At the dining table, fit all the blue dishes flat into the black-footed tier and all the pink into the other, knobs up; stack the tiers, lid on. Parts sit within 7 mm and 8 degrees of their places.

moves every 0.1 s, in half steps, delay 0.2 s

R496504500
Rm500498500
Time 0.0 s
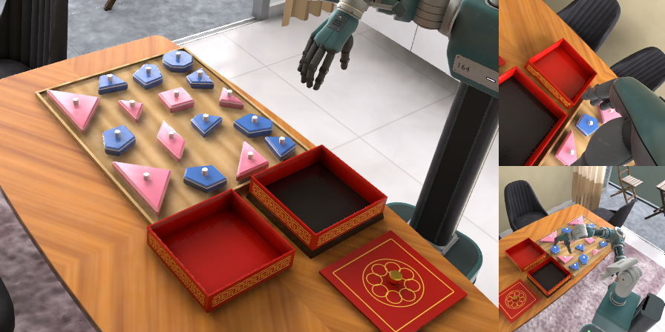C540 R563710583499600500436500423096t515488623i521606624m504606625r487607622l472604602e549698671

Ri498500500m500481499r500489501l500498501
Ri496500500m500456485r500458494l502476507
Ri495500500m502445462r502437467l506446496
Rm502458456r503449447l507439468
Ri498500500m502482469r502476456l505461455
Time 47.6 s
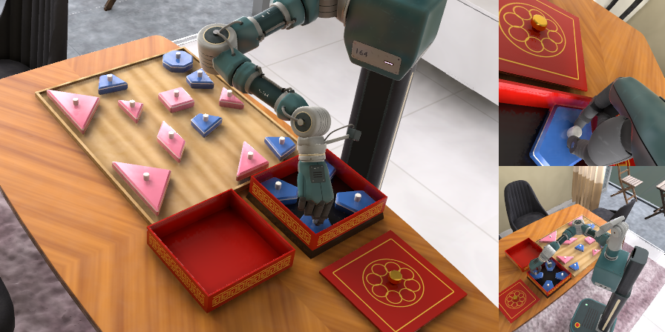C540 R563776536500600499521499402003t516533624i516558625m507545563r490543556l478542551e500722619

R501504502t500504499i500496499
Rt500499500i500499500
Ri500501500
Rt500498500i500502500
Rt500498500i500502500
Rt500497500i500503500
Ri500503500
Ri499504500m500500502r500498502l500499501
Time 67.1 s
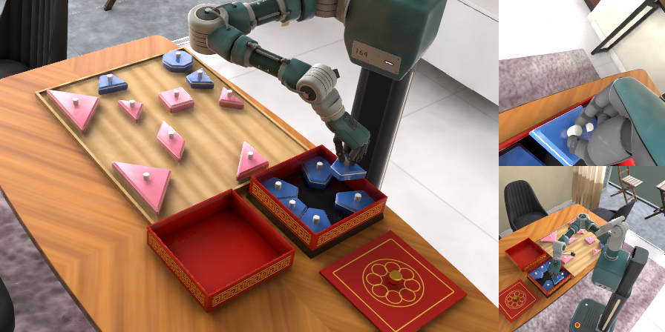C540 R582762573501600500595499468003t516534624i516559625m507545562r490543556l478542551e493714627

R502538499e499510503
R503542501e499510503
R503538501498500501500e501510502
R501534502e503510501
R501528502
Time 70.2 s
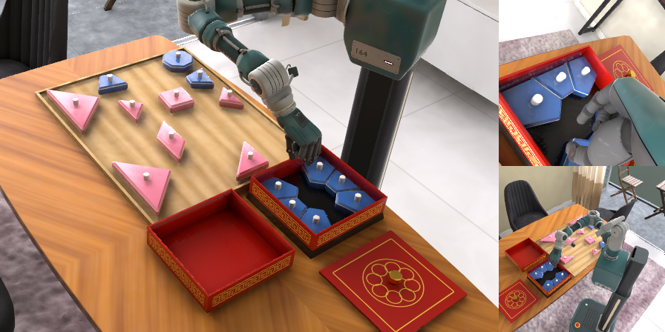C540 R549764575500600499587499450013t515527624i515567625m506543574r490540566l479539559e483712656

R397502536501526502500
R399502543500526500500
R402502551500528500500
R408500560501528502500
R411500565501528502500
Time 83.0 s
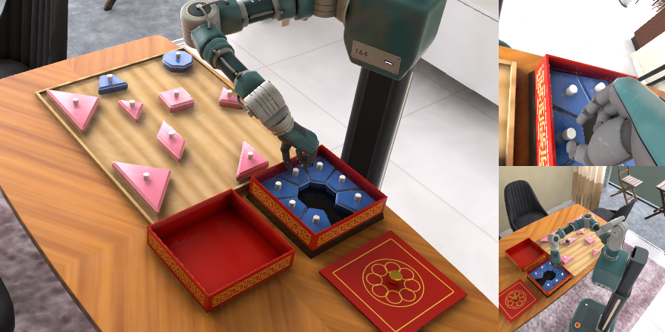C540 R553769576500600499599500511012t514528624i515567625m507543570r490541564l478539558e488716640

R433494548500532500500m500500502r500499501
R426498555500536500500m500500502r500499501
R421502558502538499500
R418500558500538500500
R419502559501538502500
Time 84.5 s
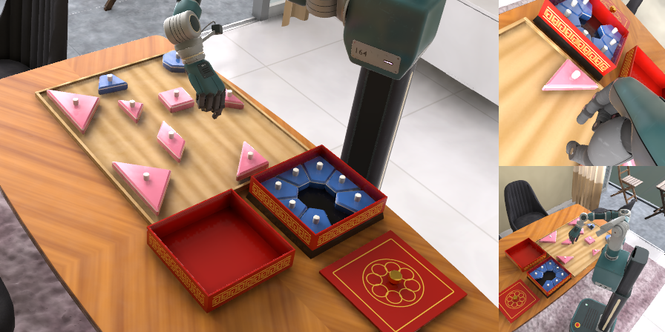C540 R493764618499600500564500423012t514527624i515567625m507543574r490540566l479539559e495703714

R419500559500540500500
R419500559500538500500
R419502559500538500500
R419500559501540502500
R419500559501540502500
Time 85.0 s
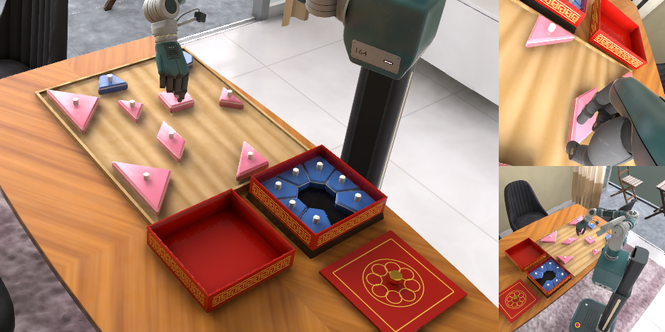C540 R473764632500600500537500407012t514527624i515567625m507543574r490540566l479539559e501701722

R419500559501538502500
R421500558500538500500
R421500558500540500500
R419500559499540503500e503508505
R419500559499538503500e500506500
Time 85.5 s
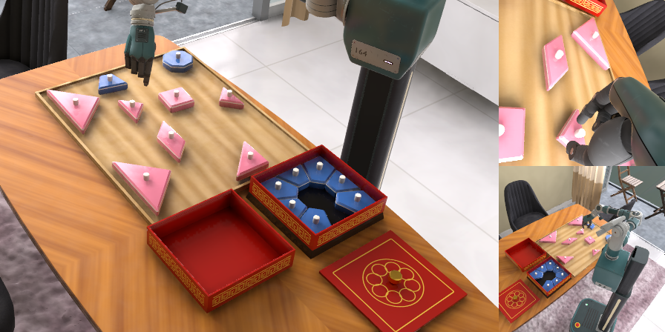C540 R449764649500600500498500400012t514527624i515567625m507543574r490540566l479539559e505699727

R421500555501538502500e493502493
R430508550500536500500e492504491
R442516542500530500500e491508489
R462526529501518502500e490504488
R483530514501510502500
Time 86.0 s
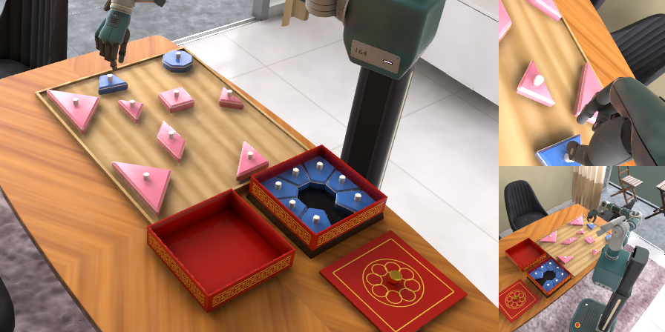C540 R428765664500600500464500407012t514527624i515567625m507543574r490540566l479539559e504701725

R496520505
hold
hold
hold
hold
R502508499
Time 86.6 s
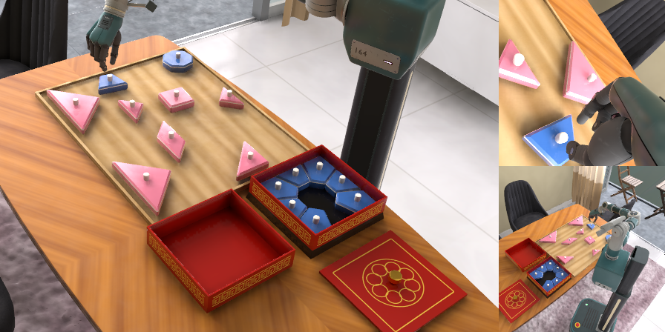C540 R424770667500600500458500409012t514527624i515567625m507543574r490540566l479539559e503701724

R503518501t501501500i500499500
R504528500t501500500
R504532500
R503532498t500505499i500495499r500500499
R502528499t500502500i500498500r499500500
R501520502
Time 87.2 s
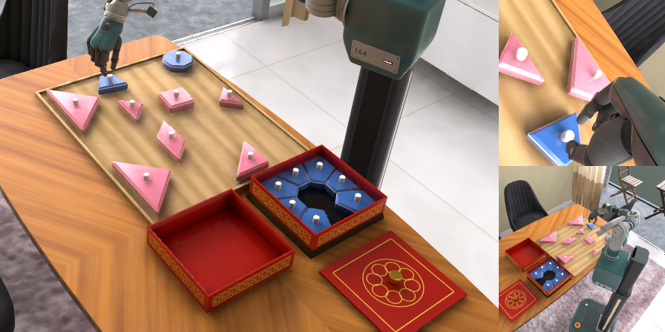C540 R425775667500600500458500409012t515528624i515566625m507543574r490540566l479539559e502702723

R503512501t500504499i500495499m500501499r500500499l500500499
Rt500499500i500499500m500501501r501500500l500500501
Rt500503499i500496499m499500500r500500499l500500499
Rt500504499i500496499m500500497r500500497l500500498
Rt501506499i501494499l501500497
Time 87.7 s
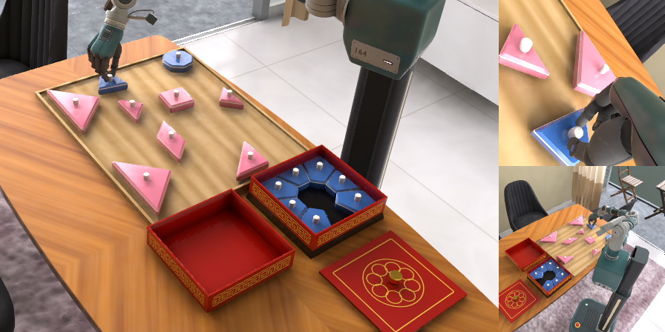C540 R425779667500600500458500409006t515532624i515561625m507544573r490540565l479539559e501702722

R502502499t501506499i501495499m500500497r500500497
Rm500500497r500500497l501501498
Rt500507498i500495498m500500497l500500498
Rm500500497r500500497l500500498
Ri501495498m500500497r500501497l500500498
Rm500500497l500501498
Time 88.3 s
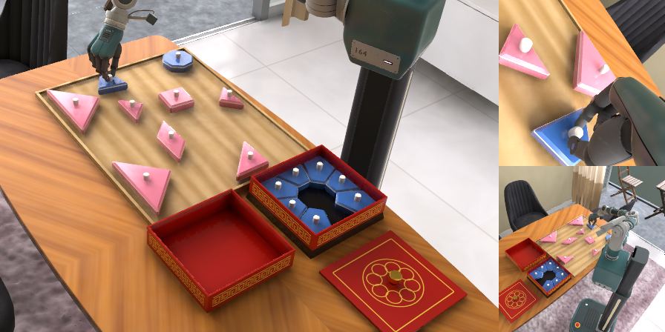C540 R425779667500600500458500409003t515533623i516559624m507544568r490540561l479540555e501702722

Rt501506499m500500497r500501498l500501498
R503500501
R503498501m500501498r500501498l500501498
R503492501
R503480501
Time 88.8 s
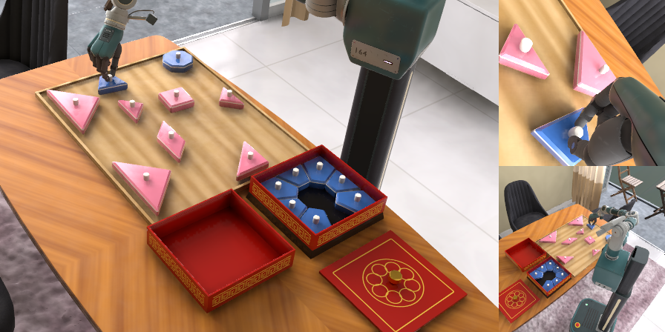C540 R425779667500600500458500409003t515534624i516559624m507544564r490541557l478541552e501702722

R503466501r499502499
R506446498
R513430494
R531432478500498500500
R551446460
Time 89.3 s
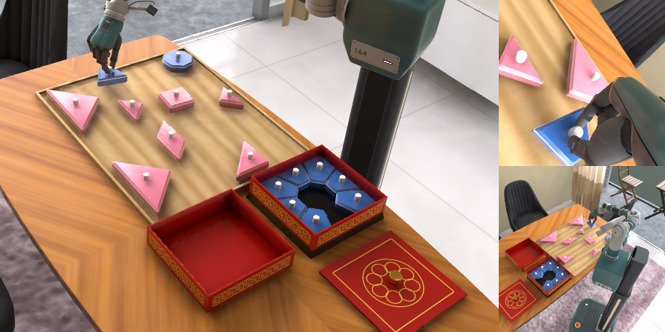C540 R426768666500600500458500409003t516534624i516559624m507545563r490543555l478542551e504700725

R570466446
R582482435500498500500
R589494431500496500500
R589500431499496498500e510492508
R589502431e505494504
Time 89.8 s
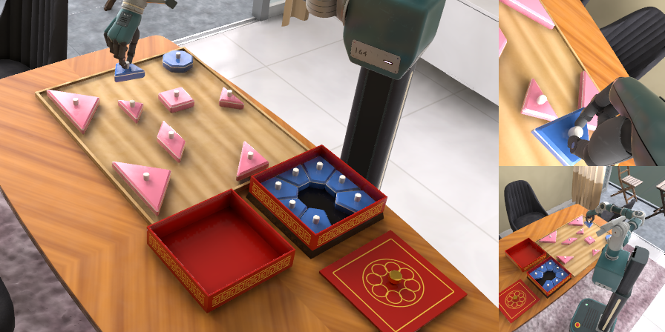C540 R441760654499600500460500408003t516534624i516559624m507545563r490543555l478542551e508696729

R588500429500498500500e500494500
R588500429500496500500e493494493
R589502428e486500485
R589502428499498498500e481506481
R589502431499498498500e478514481
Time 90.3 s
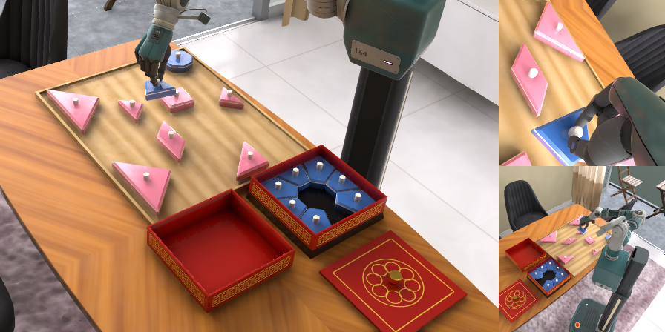C540 R464760636500600500463500407003t516534624i516559624m507545563r490543555l478542551e509694729

R589502431499496498500
R589502428
R589502428500498500500
R590500430500498500500
R590500430500498500500
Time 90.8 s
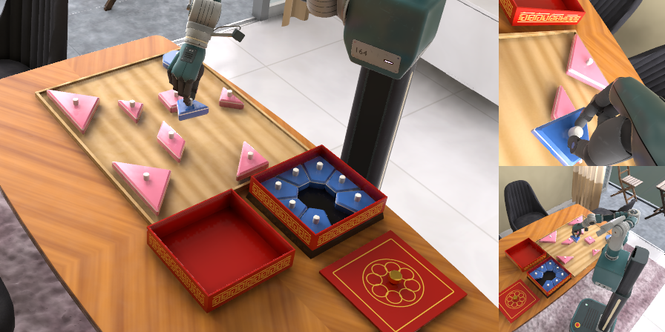C540 R489760615500600500465500406003t516534624i516559624m507545563r490543555l478542551e499699719

R590502430500496500500
R590502430
R590502430
R591502432500498500500
R591500432498496501500e474536379
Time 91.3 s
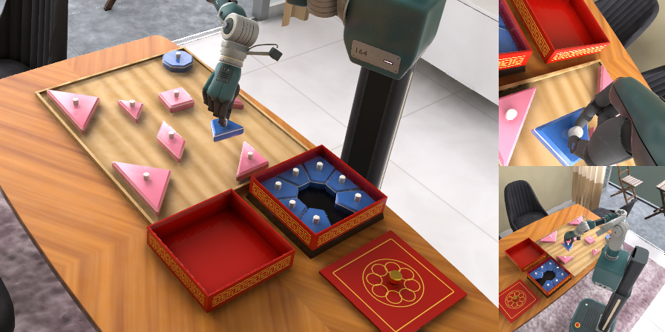C540 R512760597500600500467501405003t516534624i516559624m507545563r490543555l478542551e487710696

R591500432
R591500432500496500500
R591502432
R590502430500498500500
R591502432500498500500e529512367
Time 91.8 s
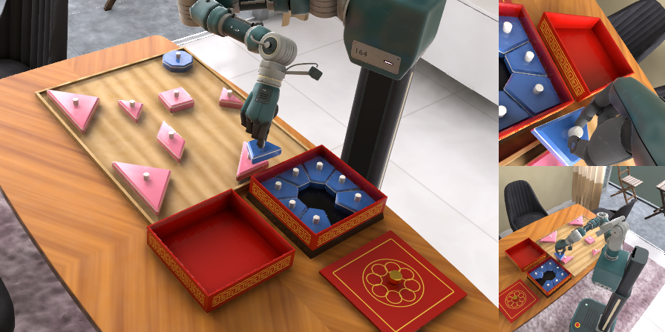C540 R535760579500600500470500405003t516534624i516559624m507545563r490543555l478542551e484721661

R590500433500496500500
R590500433
R590500433498498501500
R588500434498496501500
R584502439
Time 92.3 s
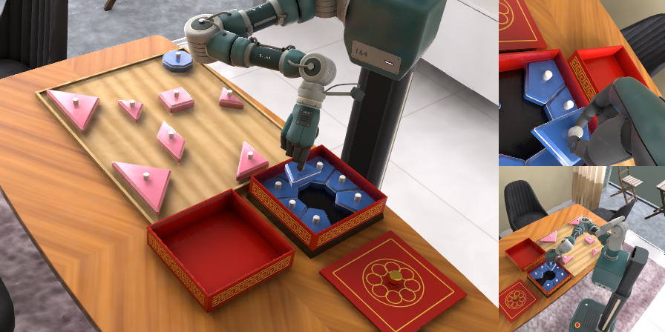C540 R556760562500600501472501404003t516534624i516559624m507545563r490543555l478542551e492724634

R579502442e559494422
R571502447499498498500e555488434
R553506461e543498456
R534512476e529502474
R517510489
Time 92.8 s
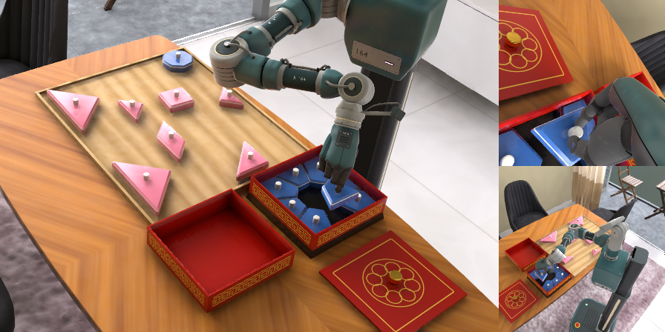C540 R576760546500600501475501403003t516534624i516559624m507545563r490543555l478542551e508725610

hold
hold
hold
R500502500500498500500
R500504500501496502500
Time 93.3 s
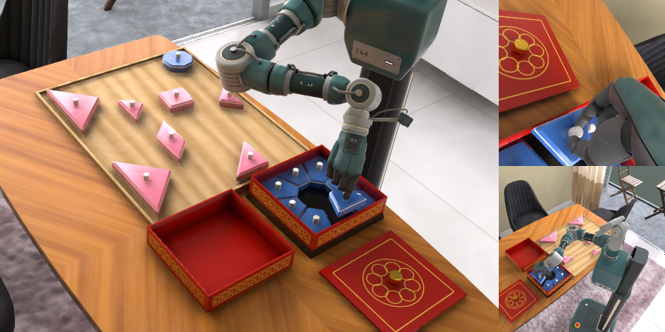C540 R579762544500600500475500403003t516534624i516559624m507545563r490543555l478542551e512726607

R500512500501496502500
R500518500
R500528500
R503536501t501507498i500495499
R503540501
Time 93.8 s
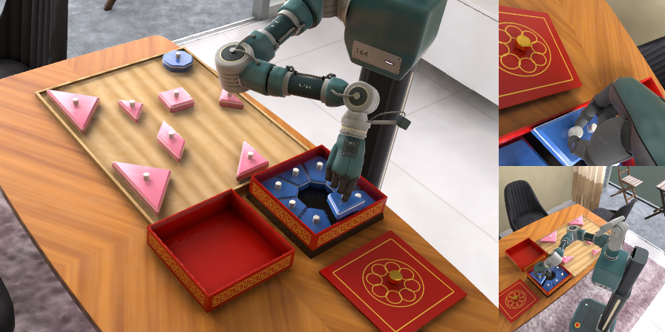C540 R578764544500600501477501403003t516534624i516559624m507545563r490543555l478542551e512727608

R503540501
R501534502
R501528502i501493498
R502520499
R502514499
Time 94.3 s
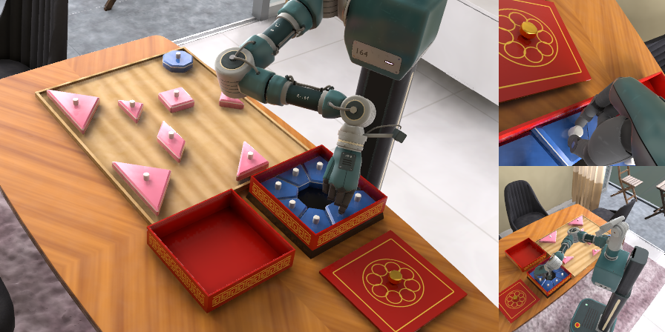C540 R578773544500600501477501403003t516535624i516560625m507545563r490543555l478542551e512732610

R503508501
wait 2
Rt500503499i501497499
Rt500499500i500499500
Ri500501500
Rt500498500i499502500
Rt500498500i500502500
Ri500502500
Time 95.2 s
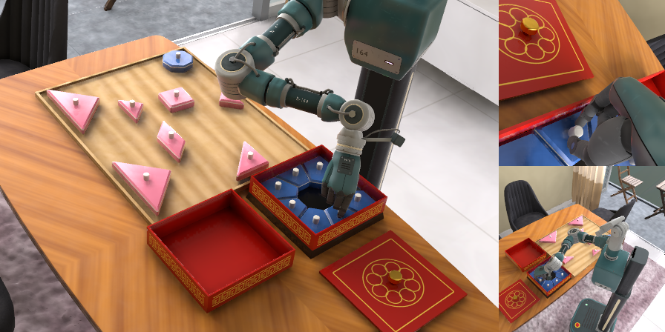C540 R578776544500600501477501403006t516533624i515562625m507545563r490543555l478542551e512734610

Rt500498500m500500502r500499502l500499501
Rt500498500i500502500m500499505r500498504l500499504
R503494501t500498500m500499504r501497505l500499503
R503480501i499501500m500499507r500499506l501499505
R501464502t499497500i499502500m499500504e493468490
R497454499m499501504r500500502l500500503e492464491
R478458502500498500500m500500502r500500502l500500502
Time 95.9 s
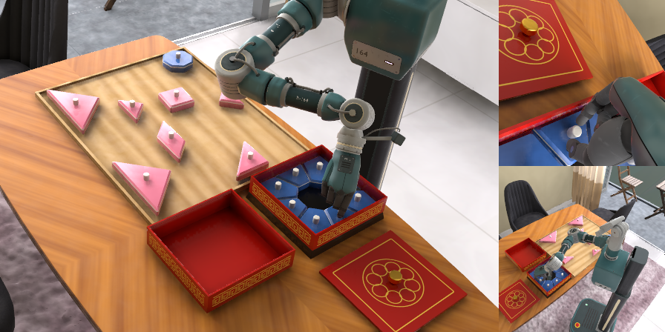C540 R578774544500600501477501403009t515530624i516565625m507543568r490540561l478540555e512733610

R452472507m500500502r500500502
R424486511500496500500m500500502r500500502
R403494515500494500500m500500502r500500502l501500501
R393498519500494500500
R393502522501494502500e440478584
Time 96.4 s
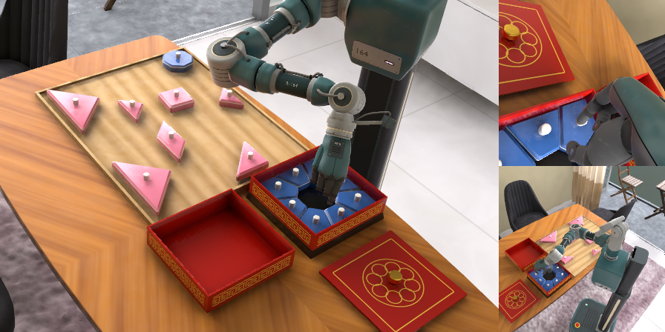C540 R568765545500600501479501402013t515527624i515567625m506543573r490541565l478540558e505727615

R394502523501494502500l500499501e445478588
R393500526500494500500e453478590
R394500531500494500500e460480593
R396502534500494500500e466474591
R398502537500494500500
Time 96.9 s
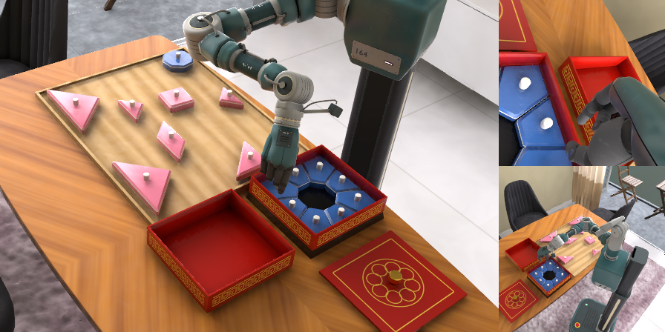C540 R540765551500600501484501401013t515527624i515567625m506543574r490540566l479539560e490723638

R398500542498494501500
R399500546500494500500
R402502551500492500500
R405502556500492500500
R409500561500492500500
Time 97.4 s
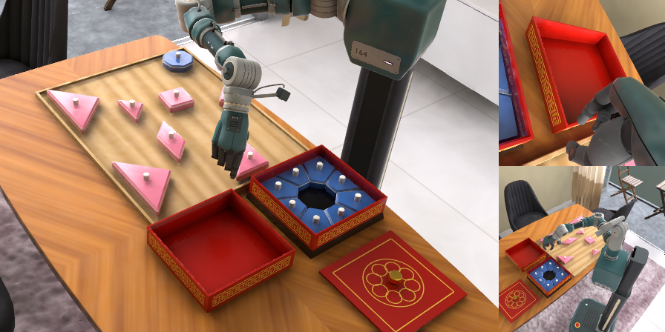C540 R509765563500600501491501400013t515527624i515567625m506543574r490540566l479539560e483718667

R413500568500492500500
R419500574501492502500
R422500579501492502500
R427500583500492500500
R433502588500492500500
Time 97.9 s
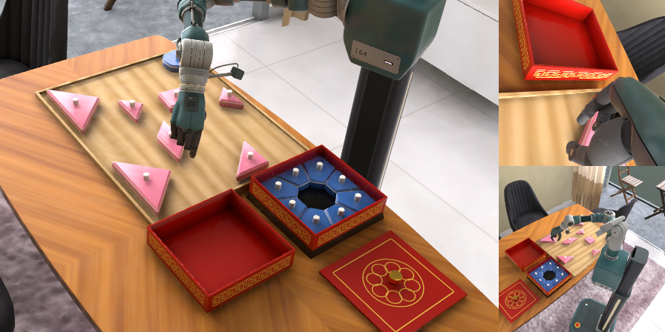C540 R488765578500600501498501400013t515527624i515567625m506543574r490540566l479539560e484714684

R441500593500492500500
R449502597500492500500
R455500600500490500500
R460500604501490502500
R467500607501492502500
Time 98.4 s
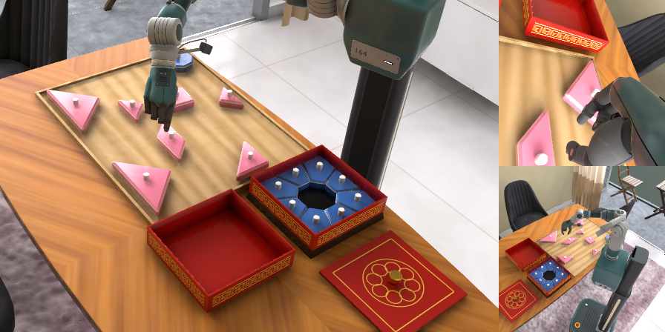C540 R469765604500600500506500400013t515527624i515567625m506543574r490540566l479539560e491706707

R475502609500492500500e537472562
R482502609502492499500
R488500610502492499500
R493500611502492499500
R499500613500492500500
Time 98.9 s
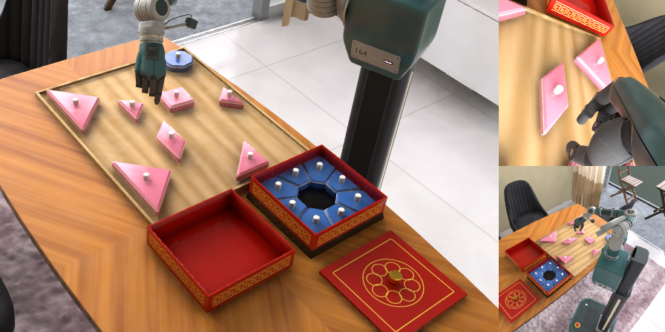C540 R462764632500600500513500401013t515527624i515567625m506543574r490540566l479539560e502698722

R503500612501492502500
R508502612501494502500
R509502611500494500500
R514500610502494499500
R517500611502494499500
